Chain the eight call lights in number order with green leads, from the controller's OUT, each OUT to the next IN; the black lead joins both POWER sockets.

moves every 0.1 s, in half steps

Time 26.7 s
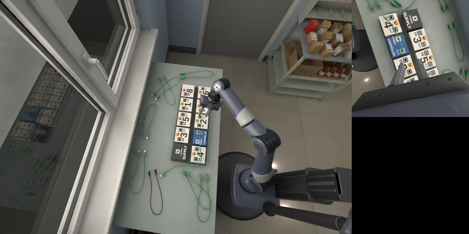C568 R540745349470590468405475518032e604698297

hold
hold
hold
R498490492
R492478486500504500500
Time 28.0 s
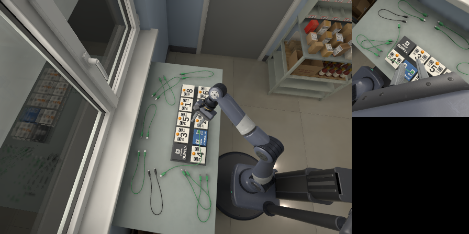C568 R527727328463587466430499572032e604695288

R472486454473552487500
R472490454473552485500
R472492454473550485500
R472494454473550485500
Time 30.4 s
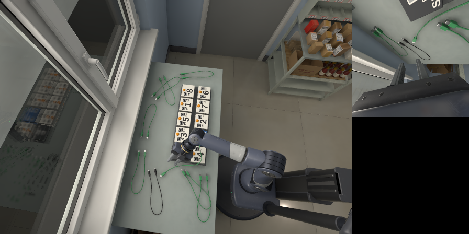C568 R495752279447573458583536457032e602691272

R488546481466544479500
R487554479466542479500
R484570476468542476500
R480582475470540478500
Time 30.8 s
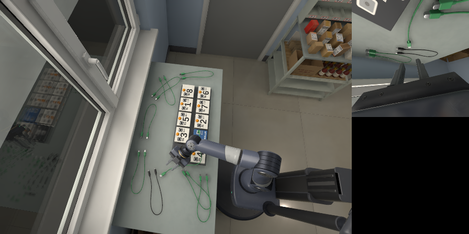C568 R491766274445572457568508427032e598693272

R480582477481526487500
R484574482492512494500
R490552486
R494530493500502500500
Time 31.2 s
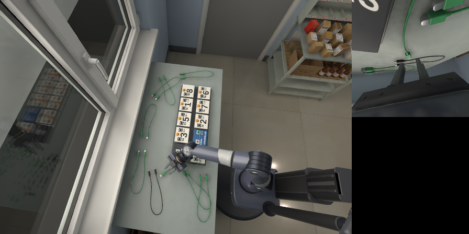C568 R488779271445572458561500421032e591696273

R497512497
R499504498
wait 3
R502498501
hold
hold
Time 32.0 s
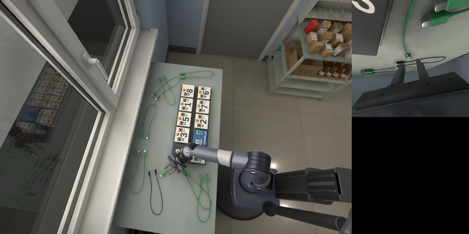C568 R488781270445572458561500421032e590696273

hold
R496502499
R489504499
R484510494498500501500
R481514491
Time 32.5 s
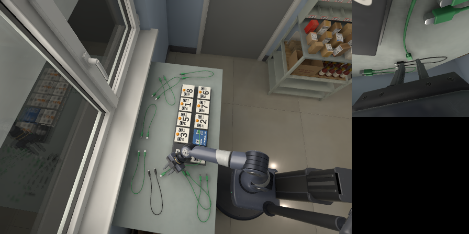C568 R485782270445572458561500421032e588697273

R482520489
R484524490
R489526493
R494524495
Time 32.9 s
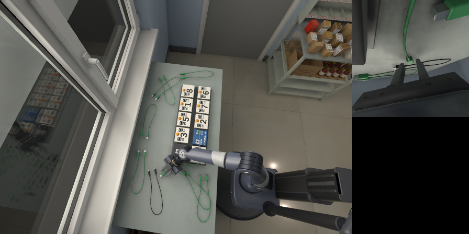C568 R482787268445572457561500421032e583700273

R499516498
R500510500
hold
hold
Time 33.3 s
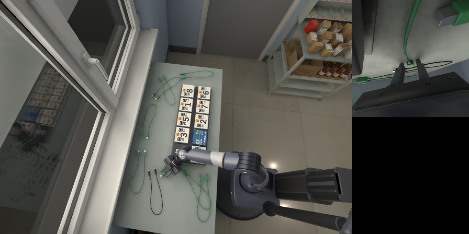C568 R481789267444571457561500421032e582701274

R502504499502500499468
hold
hold
hold
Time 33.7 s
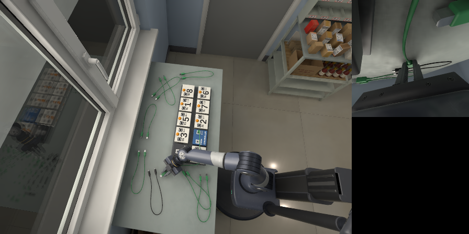C568 R482789267445572457561500421015e582700273

hold
R499504502
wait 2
R501492502
R501476504
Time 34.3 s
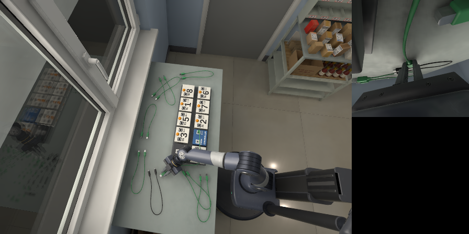C568 R482788267445572458561500421015e582700273

R502450508
R505428517502498501500
R511406530511490503500
R515396543521480506500
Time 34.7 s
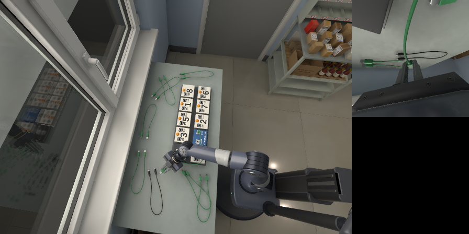C568 R483772272446573459565506424015e588697273

R519402555530470508500
R521412563538464509500
R523428568543460510500
R521440571543460510500
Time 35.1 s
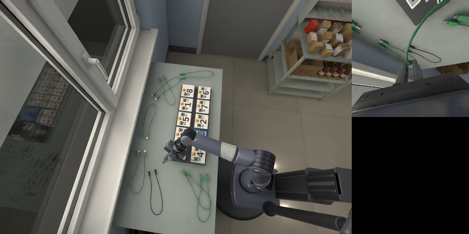C568 R487754286450580467581529449015e594695274

R522454573541460511500
R526460578543460512500
R524466580543460512500
R525472582543460512500
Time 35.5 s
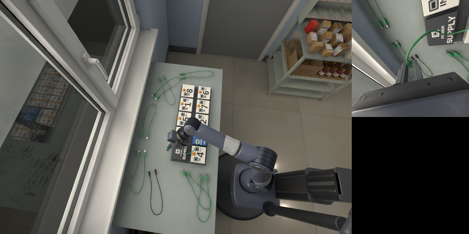C568 R492746303451585478587547488015e595694277

R525480584541462511500
R528482586543462510500
R528488586543460510500
R525490584541460511500
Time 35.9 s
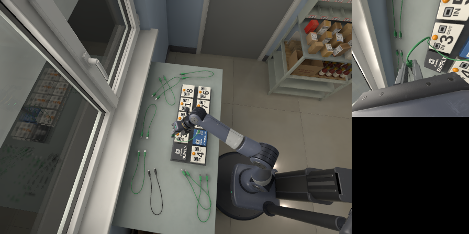C568 R498743322449585490580551530015e597694280

R526494586543460512500
R528498586543462512500
R528500586543462510500
R526502586543460510500
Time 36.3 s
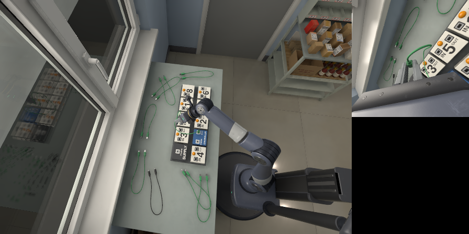C568 R503742341443582501562542566015e600695284

R525506584543460510500
R527508582541462511500
R526510580541464511500
R524516580539464511500
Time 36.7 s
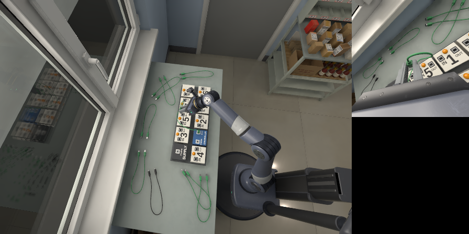C568 R508744359435576507536522590015e602696290

R525528582536466510500
R526544586534470509500
R521568571527476506500
R519592555520482504500
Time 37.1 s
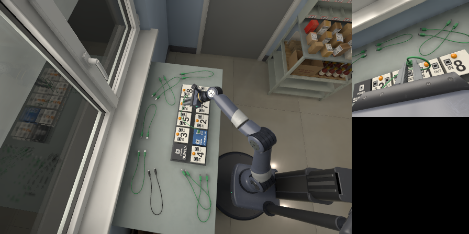C568 R513757376429570509515503599015e601701300

R512594532
R507578515
R501556504
R500534500
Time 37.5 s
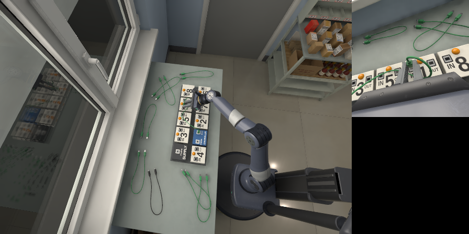C568 R514772379429569509513501599015e600705306

R501514498
R501504498
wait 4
R501498498
hold
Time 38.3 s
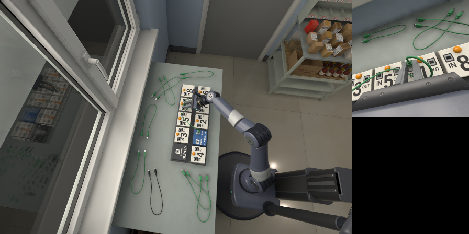C568 R514774379429570509513501599015e599705306

R499498498
R499498498
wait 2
R501500498
R501502496502500501500
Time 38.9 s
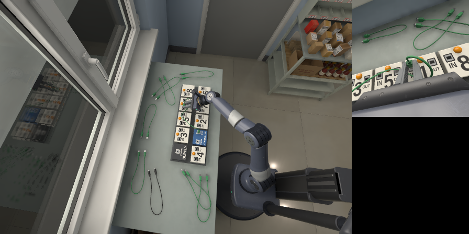C568 R514774378429570509513501599015e599705306

hold
R501502496501498502500
R501508498
R502512499
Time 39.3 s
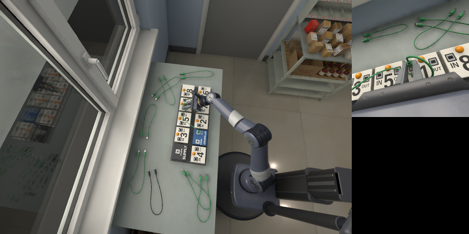C568 R514775378428569509512500599015e599705306

R500514500
R499514498
R499516498
R499520498
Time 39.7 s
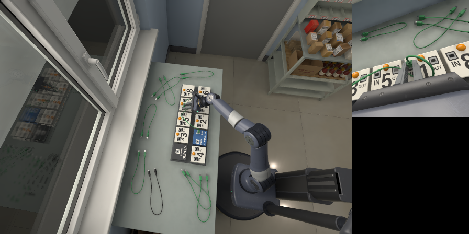C568 R514777378428568509512500599015e599705307

R500522500
R500526500
R498530499
R499526498
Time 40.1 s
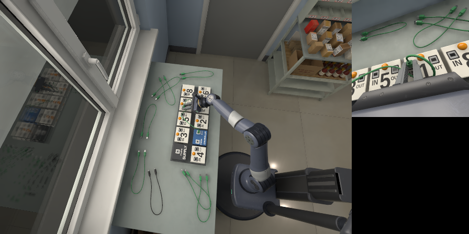C568 R514779378427567509512500599015e599706307

hold
hold
R499518498
R499510498
R499500498
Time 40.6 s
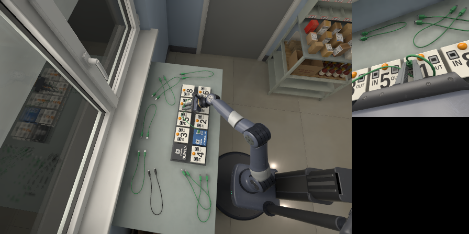C568 R514779378427568509512500599015e599706307

R499492498
R499488498
R499486498
hold
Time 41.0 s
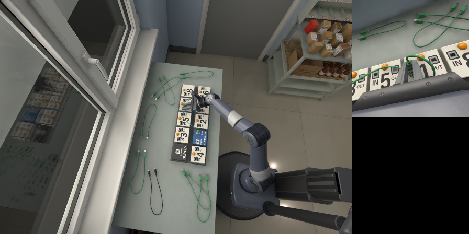C568 R514779378429570509512500599015e599706307

hold
hold
hold
R500500500
R500512500
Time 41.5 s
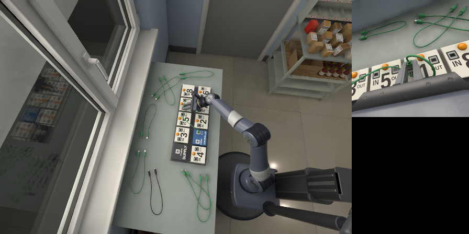C568 R514778378428569509512500599015e599706307

R500518500
R499522498
hold
R499518498
R499512498
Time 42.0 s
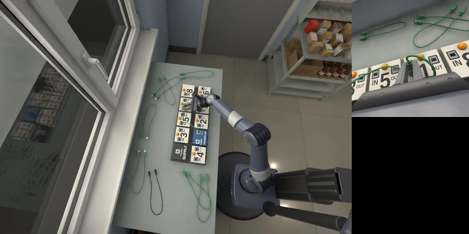C568 R514779378427568509512500599015e599706307

R499506498499500498517
R499502498
R499500498
hold
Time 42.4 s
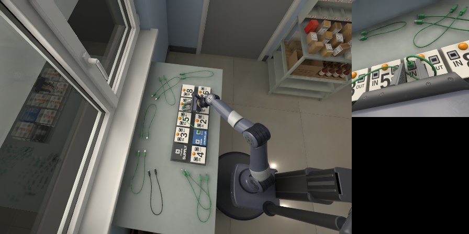C568 R514779378428568509512500599032e599706307

R504496499
R510490499
R520480496
R534460494
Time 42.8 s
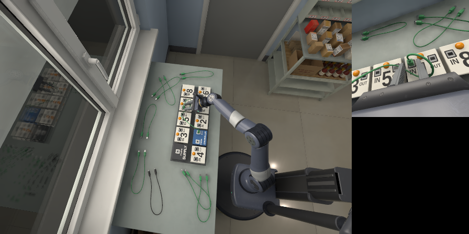C568 R517776377428568509512500599032e600704306

R548436494
R556410493
R553398490
R544402493
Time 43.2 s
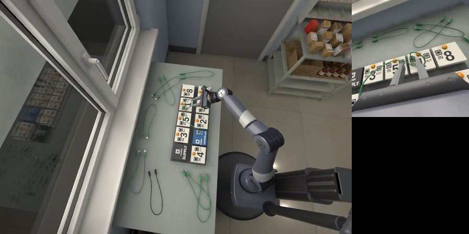C568 R528756376428568510513500599032e608698299

R532416495
R520440496
R511462497
hold
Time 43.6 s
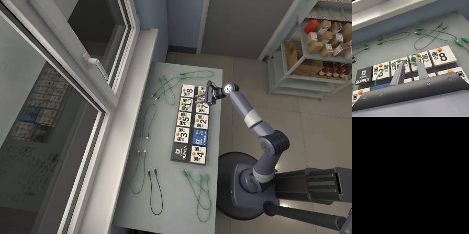C568 R532745375428568509513500599032e612695295

R502496499
hold
hold
B500497500
B500489501
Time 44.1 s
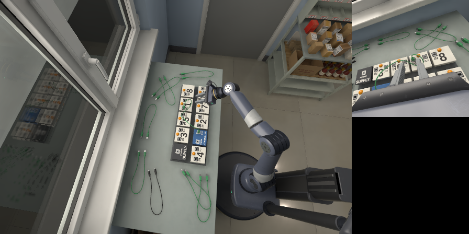C568 R532745376428568509513500599032e612695295

B500477502
B501465502
B501455502
B501447503
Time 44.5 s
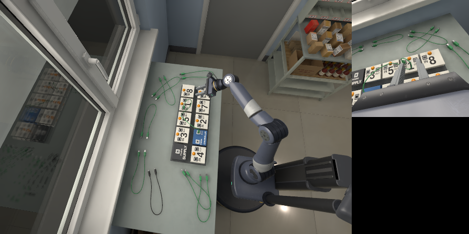C568 R533745392428568509512500599032e613695309

B501442504
B501437504
R501500502 B501436504
B501436504
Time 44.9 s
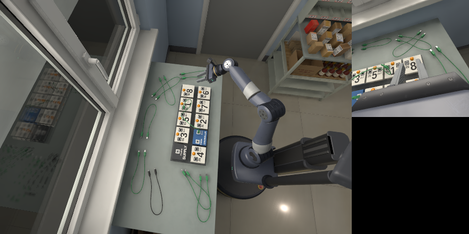C568 R536745418428568508511500599032e617695335

B501439503
B501445503
B501453503
B500462503
